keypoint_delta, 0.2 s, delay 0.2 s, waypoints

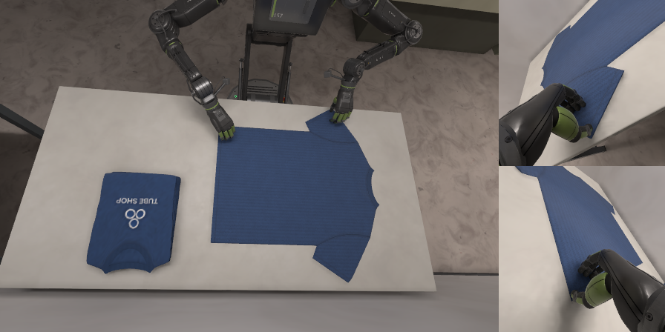R -14 924 464, 1 100 0, 69 -1 -72, 37, tips 15 21 125, 21 73 125, 4 73 125, -12 74 122, -28 76 109. L 482 924 565, 1 100 0, 3 0 100, 37, tips 15 -21 124, 21 -73 126, 4 -73 125, -12 -74 122, -27 -76 109. Base. Camera 1740, 9 95 31, 100 -10 0

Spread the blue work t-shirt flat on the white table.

R503502498507500490489500510t500507500i500493500m500492500r500491500l500491500 L501502495497500488499500516t500493500i500509500m500508500r500509500l500509500 B500500500
